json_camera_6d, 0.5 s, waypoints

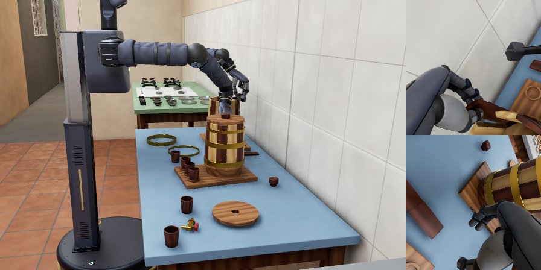R 88 -10 1679, -36 89 27, 33 40 -86, 54, tips 15 12 124, 24 81 125, 7 81 125, -10 40 66, -21 39 59. L 188 -201 1853, -4 96 28, -96 -12 27, 5, tips 15 -36 124, 23 -56 126, 6 -56 126, -10 -43 56, -22 -42 51. Base. Camera 559, 2 -96 -27
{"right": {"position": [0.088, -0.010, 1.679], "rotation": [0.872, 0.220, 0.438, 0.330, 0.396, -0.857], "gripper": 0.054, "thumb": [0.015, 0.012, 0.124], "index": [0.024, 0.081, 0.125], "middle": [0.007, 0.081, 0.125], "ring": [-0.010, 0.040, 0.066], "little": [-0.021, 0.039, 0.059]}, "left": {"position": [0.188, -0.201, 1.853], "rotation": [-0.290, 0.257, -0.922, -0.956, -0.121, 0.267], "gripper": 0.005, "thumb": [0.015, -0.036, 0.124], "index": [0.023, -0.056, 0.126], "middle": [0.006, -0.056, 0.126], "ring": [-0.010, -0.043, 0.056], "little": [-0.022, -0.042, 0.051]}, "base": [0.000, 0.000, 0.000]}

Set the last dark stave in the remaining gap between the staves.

{"right": {"position": [0.119, 0.041, 1.699], "rotation": [0.973, 0.120, 0.198, 0.159, 0.271, -0.949], "gripper": 0.053, "thumb": [0.016, 0.012, 0.124], "index": [0.023, 0.081, 0.125], "middle": [0.007, 0.081, 0.125], "ring": [-0.010, 0.040, 0.066], "little": [-0.021, 0.039, 0.059]}, "left": {"position": [0.187, -0.201, 1.853], "rotation": [-0.290, 0.257, -0.922, -0.956, -0.122, 0.267], "gripper": 0.000, "thumb": [0.017, -0.057, 0.116], "index": [0.021, -0.042, 0.121], "middle": [0.005, -0.048, 0.121], "ring": [-0.010, -0.043, 0.056], "little": [-0.021, -0.041, 0.052]}, "base": [0.000, 0.000, 0.000]}
